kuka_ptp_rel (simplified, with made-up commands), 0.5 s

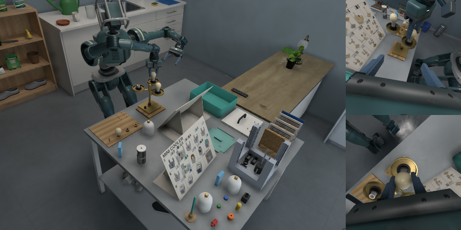R joints 123 -2 -113 87 127 -72 102, 399 71 263, -1 -1 -100, 45 89 -1, 40. L joints 67 87 -59 111 -41 68 -62, 394 263 309, 14 -81 -57, -99 -17 0, 99. Torso joints 366. Base. Camera 1527 -1063 1193, -48 61 -63, 74 67 8

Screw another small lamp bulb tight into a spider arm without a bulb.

R: PTP_REL {A1 -0.29, A2 -0.26, A3 0.08, A4 -0.66, A5 0.19, A6 -0.47, A7 -0.45}
R: GRIP(55.0)
L: PTP_REL {A1 -0.04, A2 0.06, A3 -0.03, A4 -0.01, A5 0.06, A6 -0.01, A7 -0.11}
